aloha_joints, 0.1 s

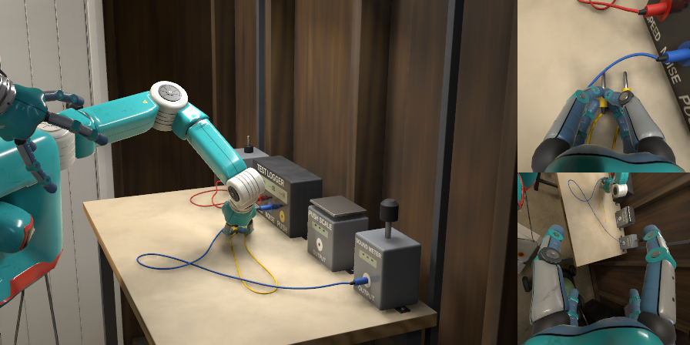R joints 84 55 -17 127 106 -82 104, 322 -82 396, 25 74 -62, 97 -18 18, 126, tips 0 -73 123, 72 0 123, 0 72 123, -72 0 123. L joints 79 85 -105 97 -107 93 105, 346 618 21, -35 62 -70, 38 78 50, 9, tips 0 5 123, 8 0 125, 0 -17 122, -16 0 121. Torso joints 382. Base. Camera 901 -953 632, -29 92 -27, 95 30 0
[1.376, 1.489, -1.841, 1.699, -1.873, 1.626, 1.837, 0.07, 0.000, 0.005, 0.123, 0.008, 0.000, 0.125, 0.000, -0.017, 0.122, -0.016, 0.000, 0.121, 1.462, 0.963, -0.292, 2.219, 1.843, -1.436, 1.817, 1.00, 0.000, -0.073, 0.123, 0.072, 0.000, 0.123, 0.000, 0.072, 0.123, -0.072, 0.000, 0.123, 0.382, 0.000, 0.000, 0.000]

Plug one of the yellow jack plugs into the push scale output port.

[1.382, 1.496, -1.838, 1.704, -1.872, 1.634, 1.831, 0.22, 0.000, 0.020, 0.123, 0.022, 0.000, 0.123, 0.000, -0.022, 0.123, -0.022, 0.000, 0.124, 1.462, 0.963, -0.292, 2.218, 1.843, -1.436, 1.817, 1.00, 0.000, -0.073, 0.123, 0.072, 0.000, 0.123, 0.000, 0.072, 0.123, -0.072, 0.000, 0.123, 0.382, 0.000, 0.000, 0.000]
